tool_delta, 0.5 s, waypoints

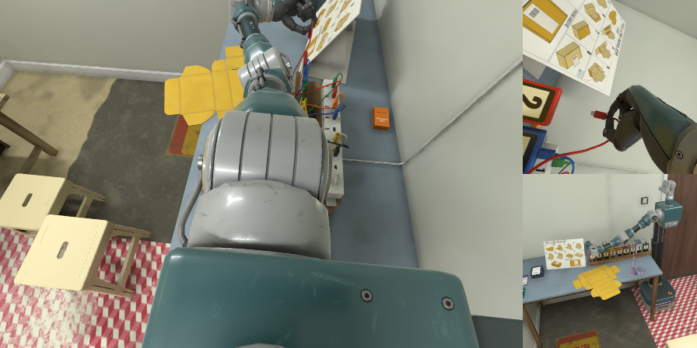R 159 450 700, 81 28 -51, 57 -20 80, 0, tips 17 38 106, 19 51 108, 7 45 62, -10 43 55, -22 42 50. Base. Head -85 64. Camera 1501, 0 90 43, 100 0 0

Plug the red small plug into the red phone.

R518497507455510485500t502508496i501493495r500500500l500501500 B500500500
